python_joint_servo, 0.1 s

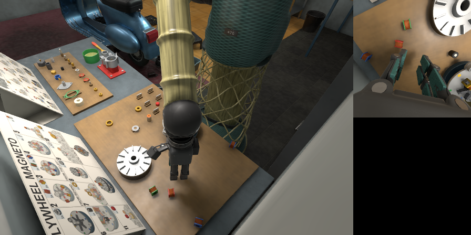R joints 124 -8 26 79 -23 -49 92, 832 79 88, 0 0 -100, -83 -56 1, 36. Torso joints 682. Base. Camera 1115 208 655, -60 -30 -74, -48 88 3
arm.servo_j([2.164, -0.132, 0.449, 1.375, -0.401, -0.859, 1.614])
arm.gripper.move(0.036)
torso.move(0.682)
base.move(0.000, 0.000, 0.000)

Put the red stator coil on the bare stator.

arm.servo_j([2.102, -0.173, 0.444, 1.248, -0.384, -0.902, 1.615])
